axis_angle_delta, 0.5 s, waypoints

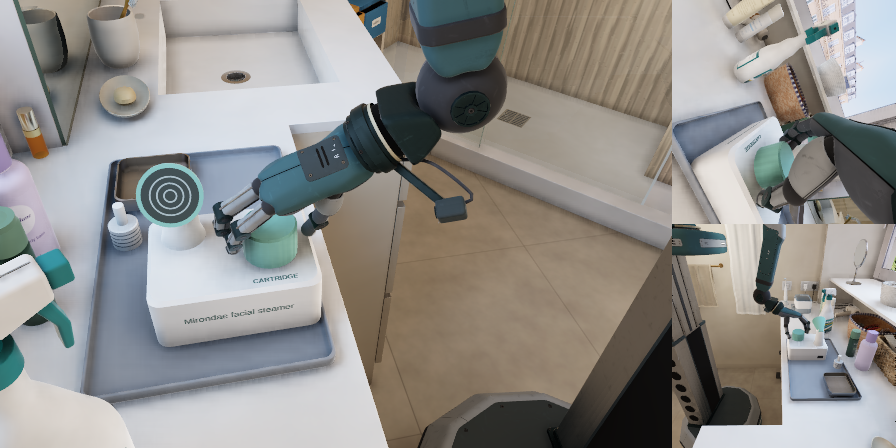R 517 -15 954, 33 -30 -90, 91 37 21, 72, tips 15 3 124, 24 90 125, 6 90 125. Base. Camera 498 416 1344, -8 -75 -66, -100 7 4

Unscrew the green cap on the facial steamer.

position: -0.1 0.0 1.7; gripper: 7.1; thumb: 0.0 0.1 0.0; index: 0.0 0.0 0.0; middle: 0.0 0.1 0.0
base: 0.0 0.0 0.0
